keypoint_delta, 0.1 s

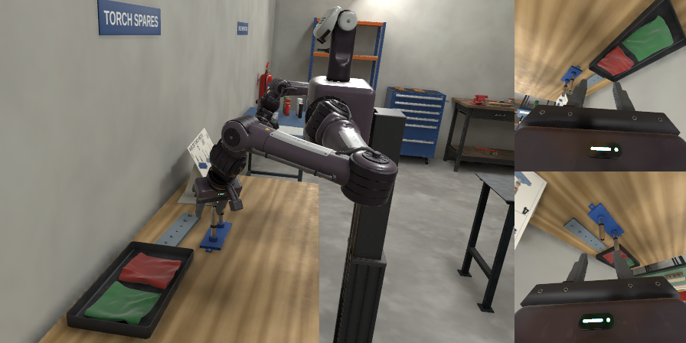R -5 457 1658, -37 85 -38, 73 0 -69, 46. L -96 458 1020, -24 85 47, -89 0 -45, 46. Base. Camera 775, 2 32 95, 100 -7 0

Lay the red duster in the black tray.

done
